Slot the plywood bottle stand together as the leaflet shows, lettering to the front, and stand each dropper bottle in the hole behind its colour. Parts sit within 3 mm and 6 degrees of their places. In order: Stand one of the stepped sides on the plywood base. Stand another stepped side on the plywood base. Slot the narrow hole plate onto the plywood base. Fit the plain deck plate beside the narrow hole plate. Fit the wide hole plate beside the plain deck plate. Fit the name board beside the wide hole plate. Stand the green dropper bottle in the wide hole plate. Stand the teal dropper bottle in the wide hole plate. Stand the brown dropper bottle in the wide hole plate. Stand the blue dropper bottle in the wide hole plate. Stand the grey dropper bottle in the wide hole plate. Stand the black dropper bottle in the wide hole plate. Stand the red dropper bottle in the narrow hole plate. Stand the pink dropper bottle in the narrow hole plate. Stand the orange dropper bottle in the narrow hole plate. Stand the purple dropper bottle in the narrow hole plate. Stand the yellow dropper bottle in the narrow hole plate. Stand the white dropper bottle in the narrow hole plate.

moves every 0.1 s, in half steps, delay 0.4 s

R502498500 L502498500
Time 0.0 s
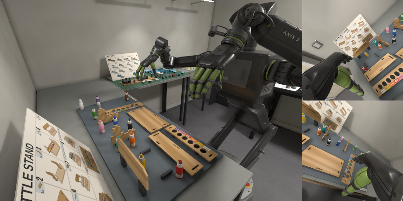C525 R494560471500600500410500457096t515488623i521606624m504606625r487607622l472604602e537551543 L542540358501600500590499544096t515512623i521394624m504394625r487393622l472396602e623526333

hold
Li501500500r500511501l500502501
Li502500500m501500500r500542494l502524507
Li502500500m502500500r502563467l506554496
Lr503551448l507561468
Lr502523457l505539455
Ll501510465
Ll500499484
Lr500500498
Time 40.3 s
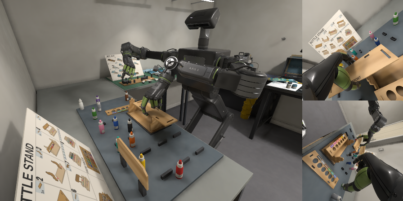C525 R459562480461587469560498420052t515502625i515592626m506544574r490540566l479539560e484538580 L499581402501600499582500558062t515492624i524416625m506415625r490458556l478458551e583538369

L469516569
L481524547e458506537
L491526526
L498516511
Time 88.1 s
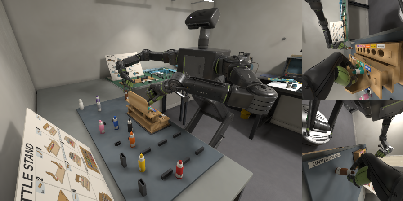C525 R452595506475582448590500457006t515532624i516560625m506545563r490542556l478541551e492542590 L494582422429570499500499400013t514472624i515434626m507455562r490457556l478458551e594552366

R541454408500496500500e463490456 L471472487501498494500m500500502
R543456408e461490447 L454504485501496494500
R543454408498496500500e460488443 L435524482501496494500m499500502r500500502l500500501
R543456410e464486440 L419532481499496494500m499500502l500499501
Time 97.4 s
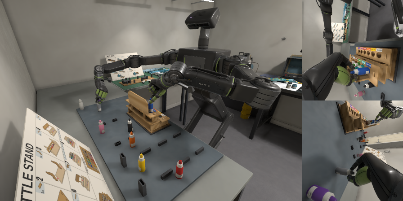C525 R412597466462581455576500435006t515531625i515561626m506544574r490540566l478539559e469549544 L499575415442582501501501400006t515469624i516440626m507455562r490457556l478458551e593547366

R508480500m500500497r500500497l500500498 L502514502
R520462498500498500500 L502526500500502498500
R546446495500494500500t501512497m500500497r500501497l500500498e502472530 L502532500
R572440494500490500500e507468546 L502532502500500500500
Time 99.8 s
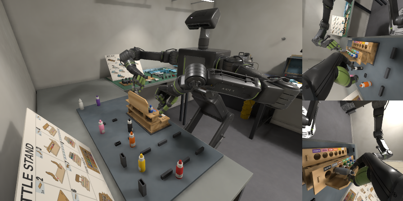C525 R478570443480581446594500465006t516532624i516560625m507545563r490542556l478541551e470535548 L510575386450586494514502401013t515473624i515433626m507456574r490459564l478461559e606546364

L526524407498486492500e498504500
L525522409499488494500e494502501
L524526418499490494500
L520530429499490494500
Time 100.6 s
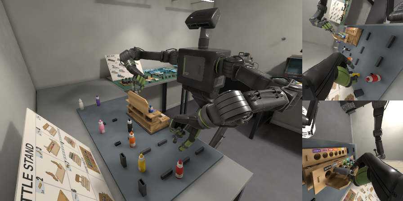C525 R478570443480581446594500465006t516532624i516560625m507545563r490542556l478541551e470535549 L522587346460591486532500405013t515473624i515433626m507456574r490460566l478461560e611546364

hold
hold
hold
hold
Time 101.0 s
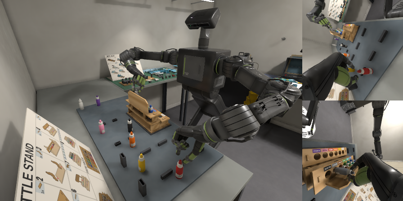C525 R478570443480581446594500465006t516532624i516560625m507545563r490542556l478541551e470535549 L523592340461591485534499406013t515473624i515433626m507456574r490460566l478461560e609548364

R499500504 L499496504
hold
L499496504
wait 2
R502502502498500500500
R502508502496500503500
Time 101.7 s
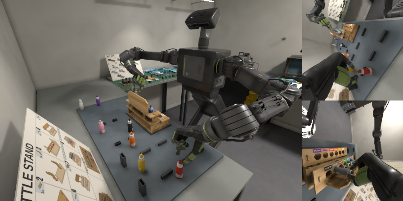C525 R478571443480581446594500465006t516532624i516560625m507545563r490542556l478541551e470535549 L523592340461591485534499406013t515473624i515433626m507456574r490460566l478461560e608548364

R503510504
R503510504
hold
R500500502
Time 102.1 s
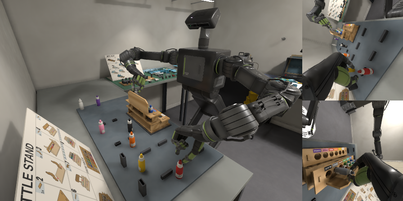C525 R478571443480581445594500465006t516532624i516560625m507545563r490542556l478541551e470535549 L523592340461591485534499406013t515473624i515433626m507456574r490460566l478461560e608548364

R500498502t503512496i501489497r499501500l500501500
hold
R500500502
R501512504498500500500
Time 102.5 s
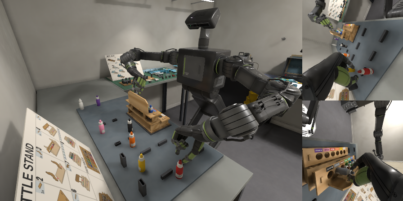C525 R478573443479580444594501465006t516532624i516560625m507545563r490542556l478541551e470536550 L523592340461591485534499406013t515473624i515433626m507456574r490460566l478461560e608548364

R501526504496500501500t500510497i502487496
R501532504e501512504
R500532502e500506498
R500524502
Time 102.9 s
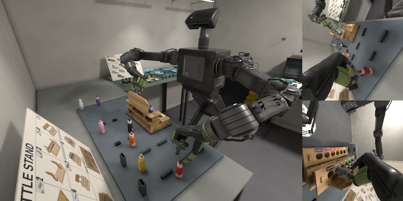C525 R478573443479580444594501465005t517533624i515561626m507545562r489543556l478542551e470536549 L523592340461591485534499406013t515473624i515433626m507456574r490460566l478461560e608548364

R500516502t500508498i502491497
R500504502t500503499i501497499
Rt500499500i500501500
R503496504t500497500i499503500
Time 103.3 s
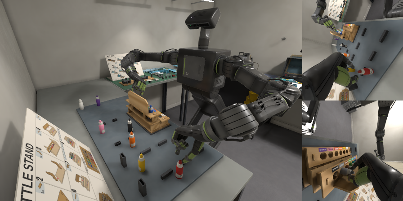C525 R478579444478579443594501465005t517533624i515561626m507545562r489543556l478542551e470539550 L523592340461591485534499406013t515473624i515433626m507456574r490460566l478461560e608548364

R502492502t500496500i499504500
R500476502
R500458502t500499500i500503500m500499503r500499502l500499502
R504436499502498500500t499499500m500499504r501497504
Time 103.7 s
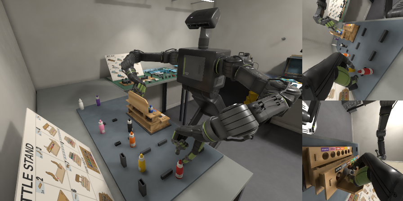C525 R478582443478579443594501465007t517532624i516562626m507545562r489543556l478542551e470540550 L523592340461591485534499406013t515473624i515433626m507456574r490460566l478461560e608548364

R509424492504496499500m500499508r500498506l501498505
R515432475504496499500i500500499r500499504l501499503e496462460
R516454456506494499500t499500500m500500503l501498505
R501476433507492496500t499500500m500500502r500500502
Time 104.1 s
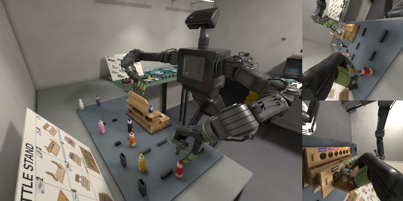C525 R478577443478579443594501465012t517528624i515566626m507545563r490543557l478542551e470538550 L523592340461591485534499406013t515473624i515433626m507456574r490460566l478461560e608548364

R483490414509492496500i500499500m499500502r500500502 L500496502500498500500
R471502406509492496500r500500502l500500502
R466506409508492498500m500500502r500500502e515498379 L502498502500500500500
R467522425508494498500m500500502r500500502e521502392 L503498504
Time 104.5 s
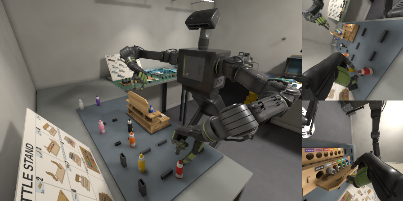C525 R480565439480581445595501468013t516528624i515567625m507544570r490540562l478540556e469531542 L523592341461591485534499406013t515473624i515433626m507456574r490460566l478461560e608549364

R471540445508494498500m500500502
R479566465508494498500
R486582480508494498500
R492584491506494499500
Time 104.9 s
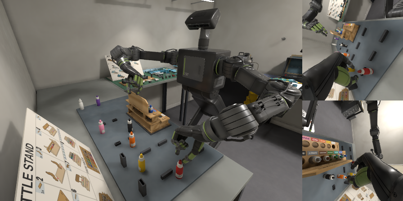C525 R475564418487586450597500475012t515528624i515567625m506543572r490540565l478539559e470531517 L523592340462591485535499406013t515473624i515433626m507456574r490460566l478461560e609549364

R497570496504496499500e511530475
R500546500502498502500e507516486
R501526504 Le494496499
R501510504500500500500
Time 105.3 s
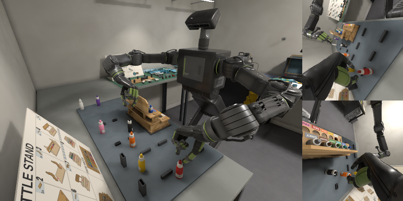C525 R471578409492589456598499480012t515528624i515566625m506543574r490540566l478539560e474537501 L523592340462591485535499406013t515473624i515433626m507456574r490460566l478461560e609549364

hold
R501502504
hold
R503500504 L500496502
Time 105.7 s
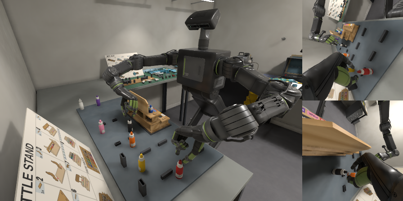C525 R470590408493590458598500482012t515528624i515566625m506543574r490540566l478539560e476542498 L523592341462591485534499406013t515473624i515433626m507456574r490460566l478461560e609549364

R501510504
R501522504
R500528502
R500526502t500504500i500496500
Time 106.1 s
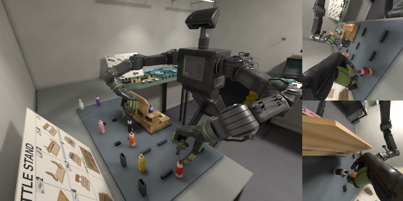C525 R470590408493590458598499482012t515528624i515566625m506543574r490540566l478539560e476542498 L523592340462591485534499406013t515473624i515433626m507456574r490460566l478461560e609548364

R500518502
R503510504t500504500i500496500
Rt500503500i500495500
Rt500499500
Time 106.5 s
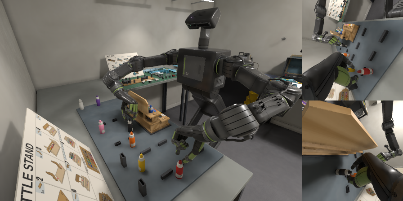C525 R470595408493590458598499482012t515528624i515566625m506543574r490540566l478539560e476544498 L523592340462591485534499406013t515473624i515433626m507456574r490460566l478461560e609548364

Rt500503499i500497499
Rt501508498i501494498m500500498r500500498l501500498
Rt501513497i501491497m500500497r500500497
R500498502m500500497l501501497
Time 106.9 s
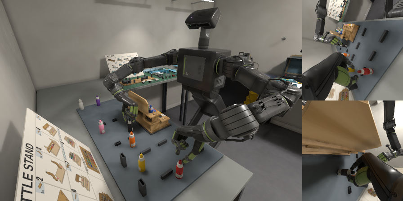C525 R470598408493590458598499482007t515531624i515562626m506543574r490540566l478539560e476546498 L523592340462591485534499406013t515473624i515433626m507456574r490460566l478461560e609548364

Rt501512497i502489497m500500497r500500497
Rt501511497m500500497r500500497l501500497
R501494504m500500497l500500498
R501472504m500500497r500500497l500500498
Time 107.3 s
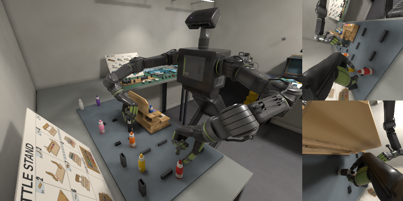C525 R470598408493590458598500482005t515532624i515561625m506544572r490540564l479539558e476546498 L523592340462591485535499406013t515473624i515433626m507456574r490460566l478461560e609548364

R501444504m500500497l500500498
R501414506500502500500
R502396508500504500500m500500497r500501498l500501498
R501388514500506500500e496442513
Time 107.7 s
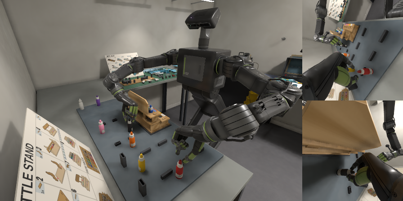C525 R470598408493590458598499482005t515533624i516561626m506544569r490540561l479540555e476546498 L523592340462591485534499406013t515473624i515433626m507456574r490460566l478461560e609548364

R502390520500508500500e496440519
R502394532500506500500m500501498r500501499l500501499e495444527
R503402546500506500500e492452542
R508422570500506500500e485462568
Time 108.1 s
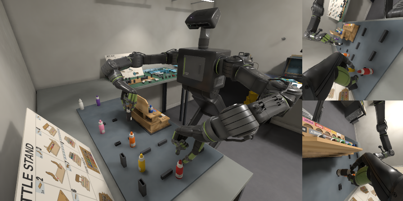C525 R470581409492590458598499481005t515532624i516561626m506544566r490540558l479540553e475538499 L523592340462591485534499406013t515473624i515433626m507456574r490460566l478461560e609548364

R510442592500506500500r500501499
R512462604500506498500
R515476607500506498500
R514490601500506500500
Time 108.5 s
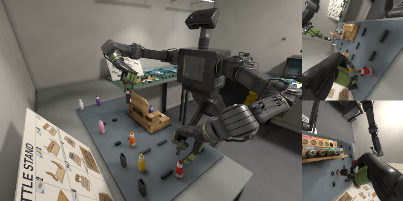C525 R471556417489590458597500475005t515533624i516561626m506545563r490542557l478541552e473526507 L523592340462591485534499406013t515473624i515433626m507456574r490460566l478461560e609548364

R509504588500506500500e502504591
R502534561
R495562536502504498500
R495578515502504498500
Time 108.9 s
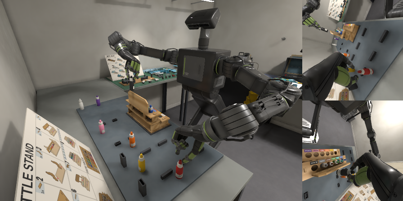C525 R474549439487590458596500470006t515533624i516561626m506545563r490542556l478542551e470523529 L523592341461591485534499406013t515473624i515433626m507456574r490460566l478461560e609548364

R497578507500504500500
R499562504e498524509
R501540504e499514504
R503518504e500504500
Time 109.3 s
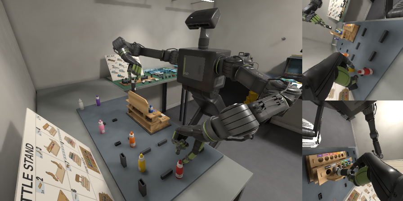C525 R474558450486590459594500467006t515533624i516561626m506545563r490542556l478542551e470527545 L523592340462591485535499406013t515473624i515433626m507456574r490460566l478461560e609548364

hold
hold
hold
R498498502499500496500 L500510502
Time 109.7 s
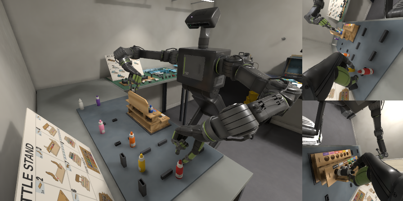C525 R473571450485590459594500465006t515533624i516561626m506545563r490542556l478542551e469532547 L523592341462591485534499406013t515473624i515433626m507456574r490460566l478461560e609548364

R498500502498500492500 L502524502
R500502502 L502530502
R500504502 L500526502t500496500i500507499
R500506502 L500518502
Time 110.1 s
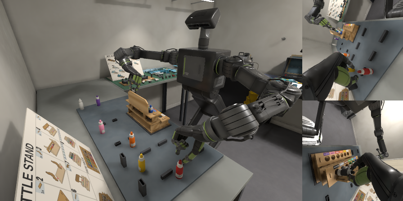C525 R473571450486590459594499466006t515533624i516561626m506545563r490542556l478542551e470532547 L523592340461591485535499406013t515473624i515433626m507456574r490460566l478461560e609548364

R500508502 L500508502t500496500
R503506504 L500502502t500501500i500501500
Lt501497499i501504499
R500498502 Lt501492498i501508498m500500497r500500497l501500498
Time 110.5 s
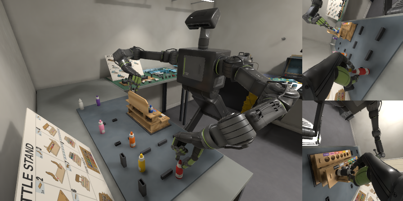C525 R473572450488590459594496466006t515533624i516561626m506545563r490542556l478542551e469534547 L523599340462591485534499406009t515471624i515437625m507456574r490460566l478461560e609551364

Lt502489497i502510497
Lm500500497r500500497l501499497
Lt501489497i501510497m500500497r500500497
R502500502 L501496504m500500497l501500498
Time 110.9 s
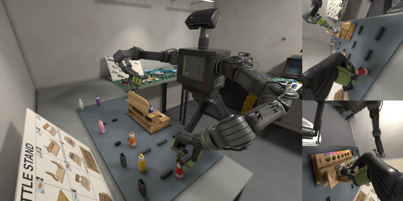C525 R473573450488590459594496465006t515533624i516561626m506545563r490542556l478542551e469534547 L523600340461591485534499406007t515470624i516439625m507456574r490460566l478461559e608551364

R500514502 L502482508m500500497r500500497l500500498
R501528504 L502468518m500500497l500500498
R501534504 L503460548500502500500m500500497r500499497l500500498
R501532504t502511497i501489496r499501500 L505458576500504500500e541482500
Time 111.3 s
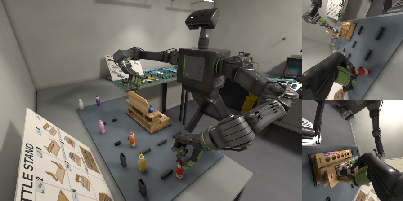C525 R473573450488590459594496465006t515533624i516561626m506545563r490542556l478542551e469534547 L523600340462591485534499406006t515469624i516440625m507456569r490460562l479460556e608551364

R501524504 L506460593500506500500m500500497r500499498l500499498e539482500
R501514504t502508498i501492498 L505466599500506500500e533488502
Rt500503499i501497499r501500500 L502472602500508500500e523492502
R500498502t499499500i500501500r501499500 L500476604502508500500m500499499r500499499l500499499
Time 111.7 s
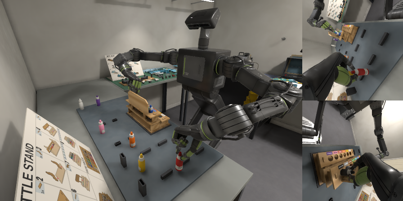C525 R473579450488590459594496465006t515533624i516561626m506545563r490542556l478542551e469537547 L523594347461591485534499406006t515469624i516440625m507456566r490460559l479460554e612550364

Rt499497500i500503500 L500480602502508502500
R502494502t500496500i500504500 L498482602500508502500
R502478502t500497500 L494484603500508500500r499499499
R500458502i500502500m500500502r500499502l500499502 L490486604502508500500
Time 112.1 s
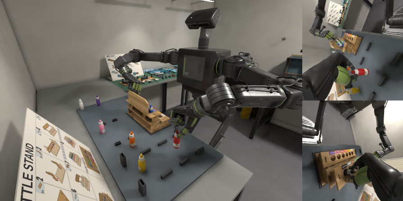C525 R473582450488590459594496466006t516532624i516561626m506545563r490543556l478542551e469538548 L524588366461591486530499404006t515469624i516440625m507456563r490459557l478459552e619547364

R500436500498502500500m500498507r500499504l500499503e502472500 L484490603502508500500e465496497
R497420496496504503500m500498508e502464500 L480490602500508500500e452490495
R492418489495508505500m500500505r499499506l501499505e504464497 L473490599500508500500
R484432481491510506500m500501504 L467492598500508500500
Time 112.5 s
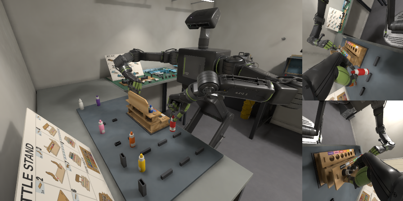C525 R473579450488590459594496465012t515528624i516566626m506545563r491542556l478541551e469538548 L523584391460591489523499403006t515469624i516440625m507455563r490458556l478458551e619546364

R473464465491510506500m500500502r500500504l501499504 L458492594502508502500
R460500451491510506500m500500502r500500502l500500502 L453492591502508502500
R452528442489512506500m500500502r500500502 L448496588500508500500
R447538437487514509500l500500501e494518458 L446498586500506500500e403492527
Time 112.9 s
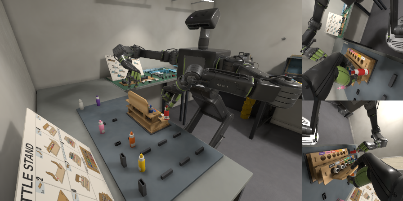C525 R471563448484589456592497462012t515528624i516566626m507543570r490540562l478540556e470531547 L518582413460591492518499402006t515469624i516440625m507455563r489458556l478458551e609545364

R444542436488514511500e495518454 L448502578500506502500e414492529
R446542435488514511500e496526448 L454508566
R446542433487514509500e500528447 L468518545500502502500
R446540431487514509500 L483522526
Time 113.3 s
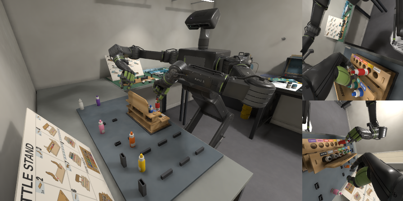C525 R461564437477584452589498454012t515528624i516566626m507543573r490540566l478539559e469531541 L507581432459591494512499401006t515469624i516440625m507455563r489458556l478458551e589545367

R446544433488516511500 L494514511
R446542435488514511500
R455548446489512508500
R465550456491510506500 L504500499
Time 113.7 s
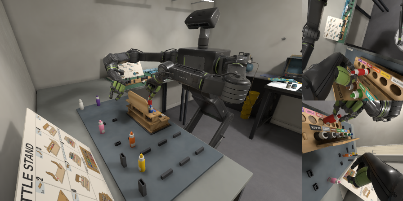C525 R448573423467578448584499445012t515528624i516566626m507543574r490540566l479539560e468536530 L498584445459591495510499400006t515469624i516440625m507455563r489458556l478458551e574544373

R476546474493508505500
R489536488
R498518498e504510491
Re501498494
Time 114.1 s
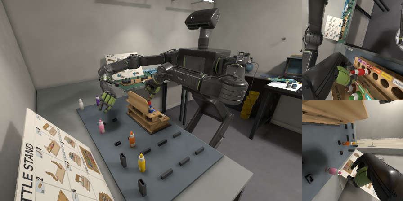C525 R438582411458573446578499438012t515528624i516566626m507543574r490540566l479539560e470544516 L497585446458591495510499400006t515469624i516440625m507455563r489458556l478458551e572546374

R502498502
hold
hold
hold
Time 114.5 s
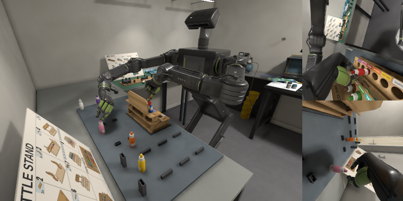C525 R434590407455570445576499435012t515528624i516566626m507543574r490540566l479539560e471550512 L497586446458591496510499400006t515469624i516440625m507455563r489458556l478458551e572546373

R504496501
L502498500
R504496499
hold
R502498502
hold
R502504502
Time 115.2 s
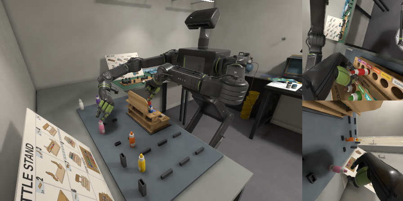C525 R434590407455570445576499435012t515528624i516566626m507543574r490540566l479539560e471549512 L497586445458591495510499400006t515469624i516440625m507455563r489458556l478458551e573546373

R502516502 L503498504
R500526502 L503500504
R500528500 L501504504
R502522500t500505500i500495500 L500508502
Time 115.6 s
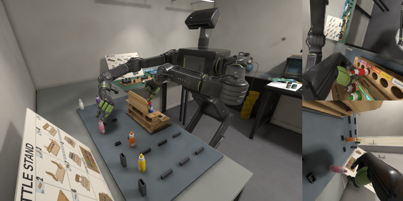C525 R434590407454570445576499435012t515528624i516566626m507543574r490540566l479539560e471549512 L497586445458591496510499400006t515469624i516440625m507455563r489458556l478458551e573546373

R502514502 L502510500
R502506502t500505500i500494500 L502506500
Rt500502500 L502502502
Rt500504499i500495499r500500499
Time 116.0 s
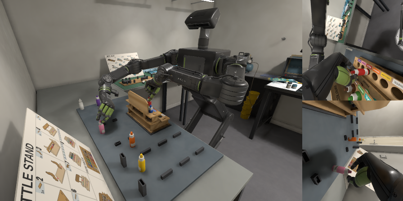C525 R434595407455570445576499435012t515528624i516566626m507543574r490540566l479539560e472552511 L497586446458591495510499400006t515469624i516440625m507455563r489458556l478458551e572546374

Rt501508497i501491497m500500498r500500497l500500498
Rt501512496i502488496m500500497l501500497
Rm500500497r500500497
Rt501512497i502488496m500500497r500500497l501501497
